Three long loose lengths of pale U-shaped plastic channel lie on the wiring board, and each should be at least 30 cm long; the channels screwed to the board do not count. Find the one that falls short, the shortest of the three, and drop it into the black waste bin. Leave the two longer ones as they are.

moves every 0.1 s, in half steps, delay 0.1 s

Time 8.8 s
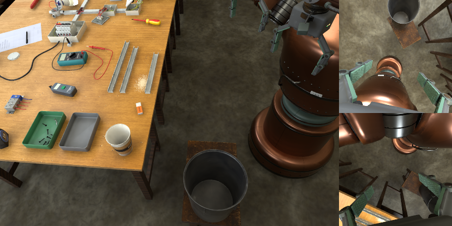C552 R567646474500600500562500422138e545615551 L589637402500600500438500578138e647586338

hold
R496502499500510500500
R486504497500526500500
R468510493500542500500
R446516488500550500500
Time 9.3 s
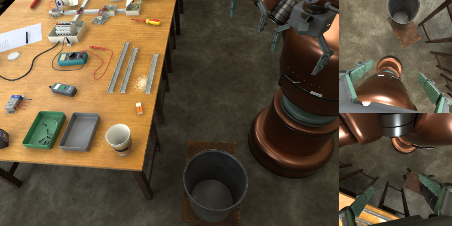C552 R566647473500600500557500418138e545615551 L589637402500600500438500578138e647586338

R425522483500554500500
R408526480500556500500
R398528479500556500500
R396528479500556503500
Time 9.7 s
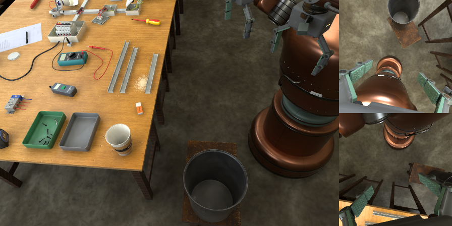C552 R555650471501600500532500405138e545616551 L589637402500600500438500578138e647586338

R394528477500556503500
R394528477500556503500
R393528476500556503500
R393528476500556503500
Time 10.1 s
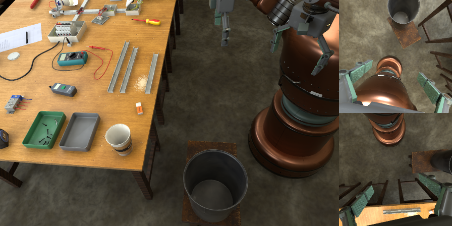C552 R539654468501600500503500400138e543617550 L589637402500600500438500578138e647586338

R393528476500556503500
R394528477499556501460e485492476
R394530477499556501460
R393530476500556503460
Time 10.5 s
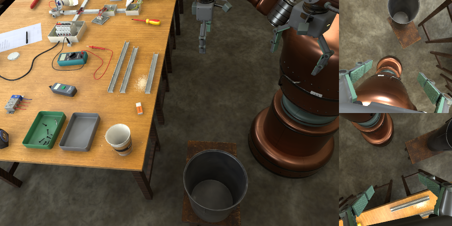C552 R523659465501600500473501404133e540617546 L589637402500600500438500578138e647586338

R394530477500556503460
R393530476500556503460
R394530477500556503460
R394532477500556503460
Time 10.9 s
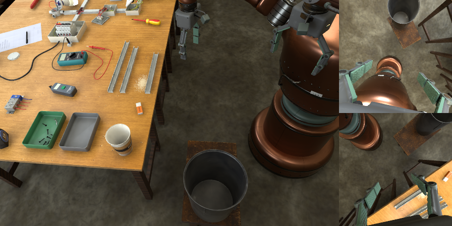C552 R507663461501600500446501416099e537616541 L589637402500600500438500578138e647586338

R396534476500556503460e475492452
R396534476499556501464
R396536476500556503500
R396536476500556503500
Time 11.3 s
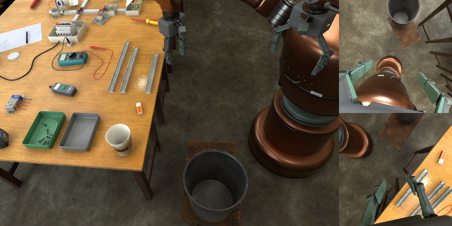C552 R491668458501600500424501435063e533615534 L589637402500600500438500578138e647586338

R398540476500556503500
R398544476499556504500
R403548478499556504500
R406552478499556504500
